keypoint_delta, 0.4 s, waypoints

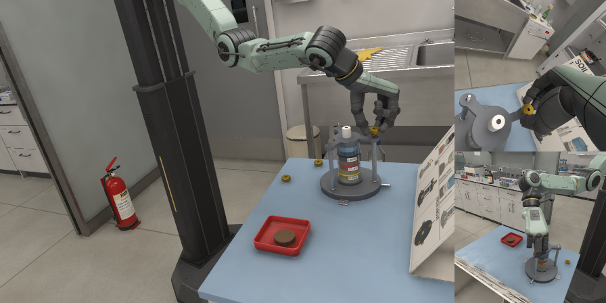R 305 382 859, 0 100 -1, 97 0 25, 20, tips 19 37 149, 31 76 150, 8 75 149, -14 51 70. Base. Camera 562, -8 40 91, 98 19 0

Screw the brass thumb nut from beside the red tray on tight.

R500508500513500510484500493t500507498i500497499m500496499r500500498 B500500500
